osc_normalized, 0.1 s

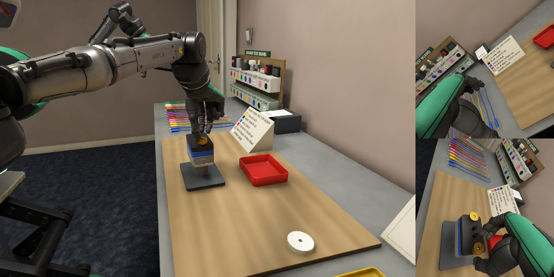R 565 -14 962, 1 -1 -100, 51 86 -1, 40, tips 14 19 124, 24 74 126, 7 75 126, -10 41 66, -21 39 60. L 489 325 1068, 0 0 -100, -100 0 0, 96, tips 15 12 123, 21 -106 124, 4 -106 125, -12 -107 122, -28 -104 102. Camera 472 -537 1165, 19 90 -39, 98 -22 -3

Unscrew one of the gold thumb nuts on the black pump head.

[0.000, -0.001, 0.000, -0.001, -0.004, -0.283, 0.15, 0.000, 0.000, 0.000, 0.000, 0.000, 0.000, 0.000, 0.000, 0.000, 0.000, 0.000, 0.000, 0.000, 0.000, 0.000, 0.000, -0.001, 0.000, 0.000, 0.000, 0.000, -1.00, 0.000, 0.000, 0.000, 0.000, 0.000, 0.000, 0.000, 0.000, 0.000, 0.000, 0.000, 0.000, 0.000, 0.000, 0.000]
